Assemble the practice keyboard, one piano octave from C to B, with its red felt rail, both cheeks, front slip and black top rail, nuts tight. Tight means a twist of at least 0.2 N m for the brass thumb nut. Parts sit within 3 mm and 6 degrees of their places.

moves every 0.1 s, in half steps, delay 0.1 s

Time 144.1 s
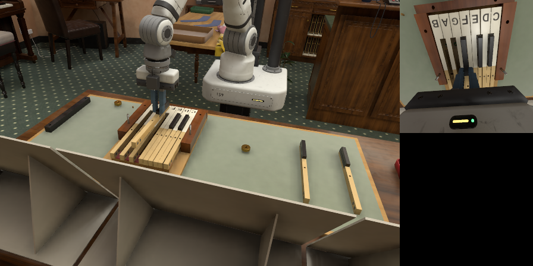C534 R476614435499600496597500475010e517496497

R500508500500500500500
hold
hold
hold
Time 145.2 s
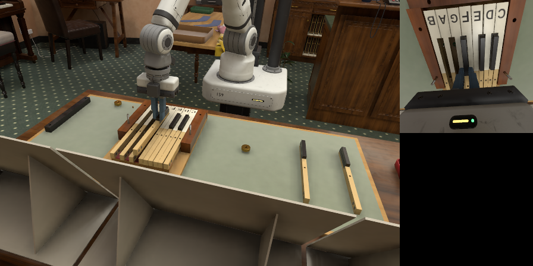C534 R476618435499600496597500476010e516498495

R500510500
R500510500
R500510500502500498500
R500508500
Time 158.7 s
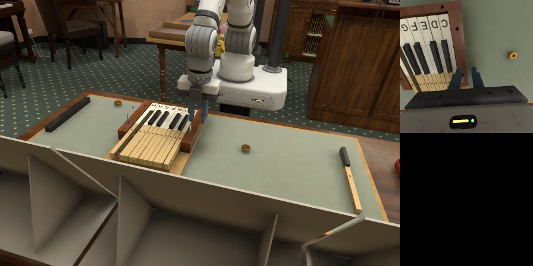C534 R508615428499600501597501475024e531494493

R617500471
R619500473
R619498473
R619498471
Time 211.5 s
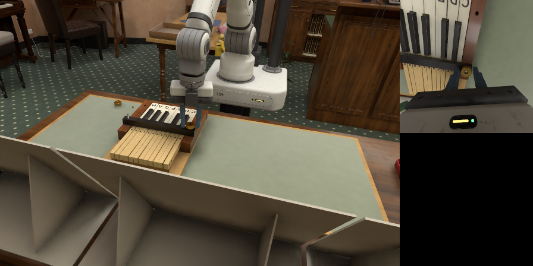C534 R500616422499600500599501512032e527497489

R500500500500384500500
R500500500500384500500
R500498500500382500500
R500500500500382500500
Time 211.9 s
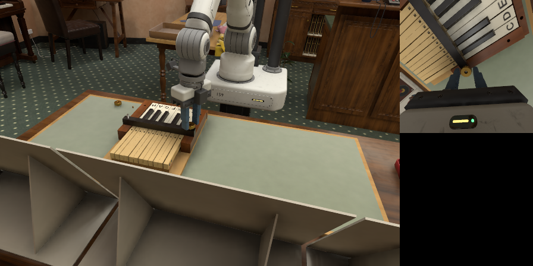C534 R500616422500600500560501580032e527497489

R500500500500384502500
R500500500500384502500
R500498500500384500500
R500500500500384500500
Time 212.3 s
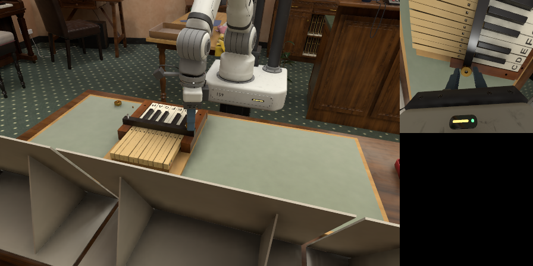C534 R500616422499600500483500598032e527497489

R500500500500394500500
R500500500500410500500
R500498500500438500500
R500500502500470500500
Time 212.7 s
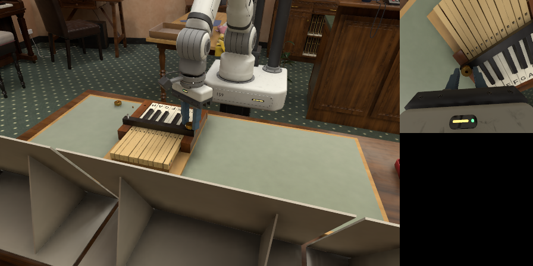C534 R500616422499600500424500565032e527497489

hold
R500500500
R500500500500500500468
hold
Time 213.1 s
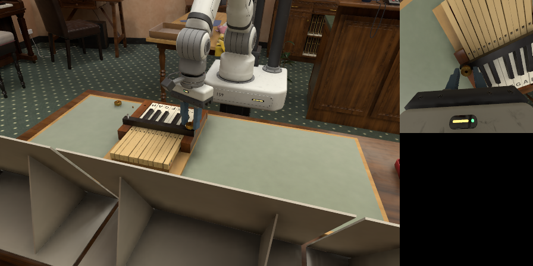C534 R500616422499600499419500559032e527497489

hold
R500500500
R500500500500516500500
R500500500500540500500
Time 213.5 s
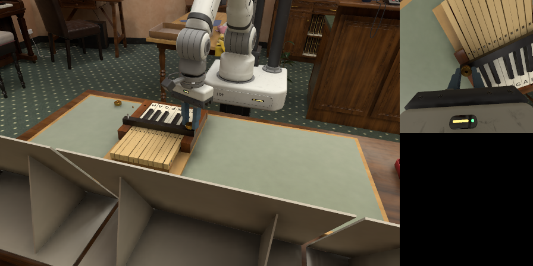C534 R500616422499600500419500559025e527497489

R500500500500570500500
R500500500500596500500
R500500500500612500500
R500500500500616500500
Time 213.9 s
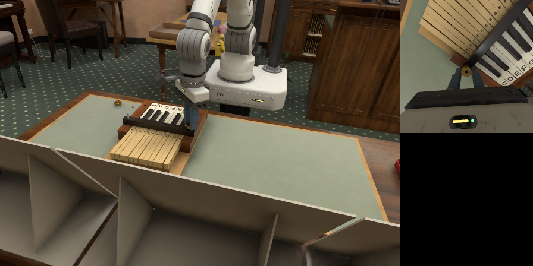C534 R500616422499600500461500592025e527497489

R500500500500616500500
R500500500500616500500
R500500502500616500500
R500500502500618500500
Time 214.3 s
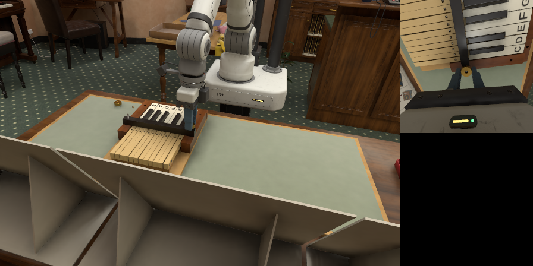C534 R500616422499600500539500592025e527498489

R500500502500618500500
R500500502500616500500
R500500502500616500500
R500500502500618500500
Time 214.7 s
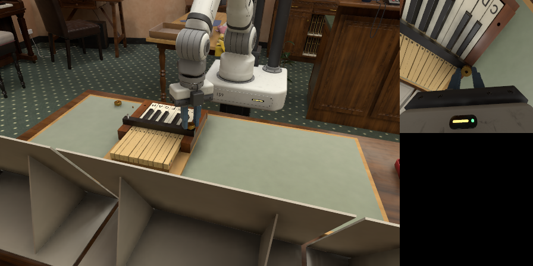C534 R500616422500600500594500535025e527498489

R500500502500618500500
R502500502500616500500
R502500502500616500500
R502500502500616500500
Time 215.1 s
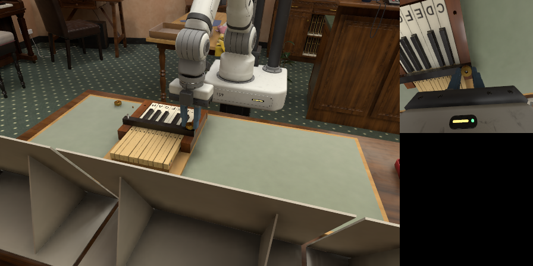C534 R500616422500600500590500456025e527498489

R502500502500618500500
R502500502500618500500
R502500502500616500500
R502500502500616500500
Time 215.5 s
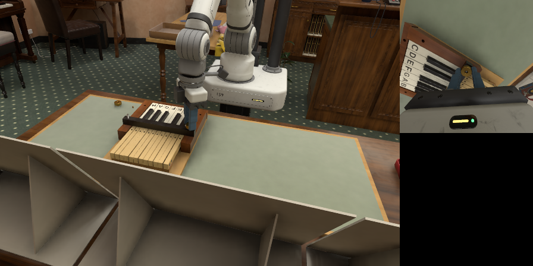C534 R500616422499600500530500405025e527497489

R502498500500616500500
R502498500500618500500
R502498500498616500500
R502498500498616500500
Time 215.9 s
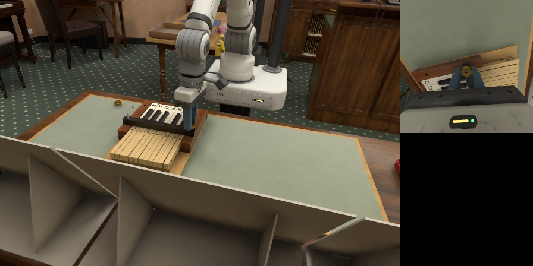C534 R500616422499600500451500413025e527498489

R502498500498616500500
R502498500500618500500
R502498500500608500500
R502498500500590500500
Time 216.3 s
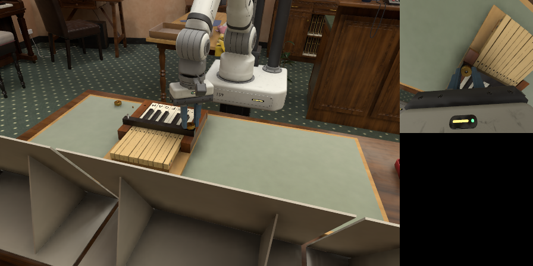C534 R500616422499600500403499475025e527497489

R502498500500562500500
R500498500500530500500
hold
hold
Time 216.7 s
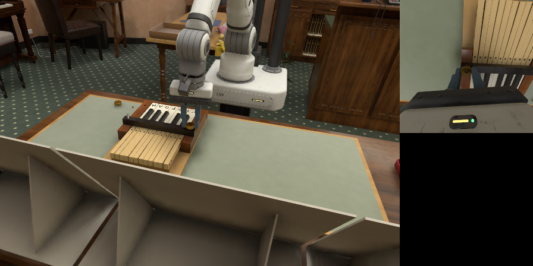C534 R500616422499600500401499511025e527498489

R500498500500500500514
R500498500500500500507
hold
hold
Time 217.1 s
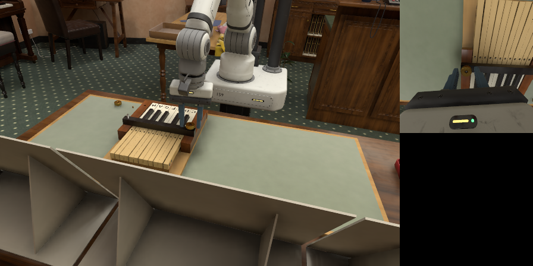C534 R500616422499600500401499511039e527497489

hold
hold
R500500500500496500500
R500500500500472500500
R500500500500444500500
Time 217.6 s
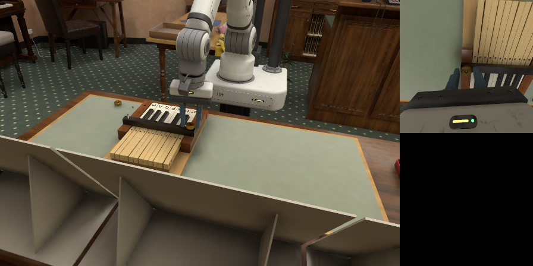C534 R500616422499600500401499510032e527498489

R500500500500416500500
R500500500500396500500
R500500500500386500500
R500500500500384500500
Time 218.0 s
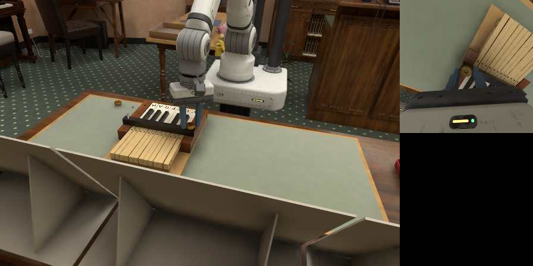C534 R500616422499600500409499459032e527498489

R500498500500384500500
R500498500500384500500
R500500500500382500500
R500500500500382500500
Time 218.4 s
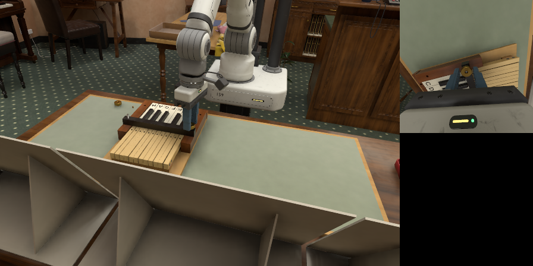C534 R500616422499600499467499406032e527497489

R500500500502384500500
R500500502502384500500
R502500500500384500500
R500500500500384500500
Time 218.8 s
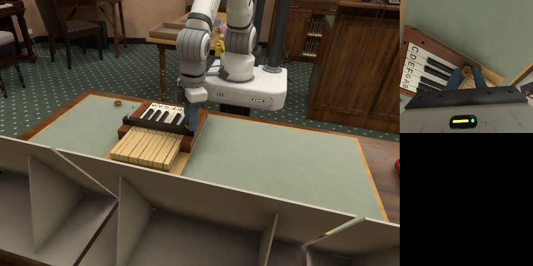C534 R500616422499600500536500407032e527497489

R500498500500384500500
R500500500502382500500
R500500500502382500500
R500500500500384500500
